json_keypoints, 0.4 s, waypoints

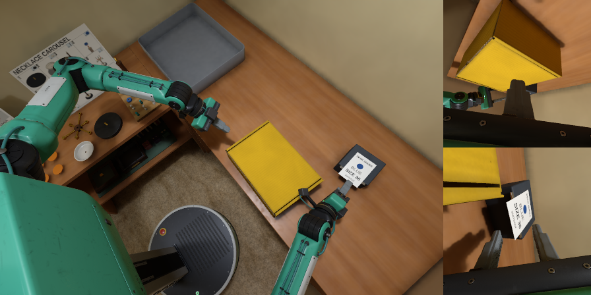R 747 -223 906, 91 13 -40, 40 5 91, 46. L 551 182 1005, 34 -59 -74, 87 49 1, 0. Base. Camera 427 -161 1724, 9 38 -92, 79 -59 -16
{"right": {"points": [637.9, -238.0, 954.4, 733.4, -224.3, 875.7, 759.9, -221.2, 936.0]}, "left": {"points": [510.8, 252.0, 1093.8, 560.1, 186.7, 1005.5, 542.8, 176.8, 1005.3]}, "base": [0.0, 0.0, 0.000]}

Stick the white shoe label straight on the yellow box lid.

{"right": {"points": [686.7, -229.3, 933.3, 782.2, -216.5, 854.6, 808.7, -213.6, 914.8]}, "left": {"points": [511.2, 252.3, 1093.5, 560.7, 187.1, 1005.2, 542.9, 176.9, 1005.1]}}
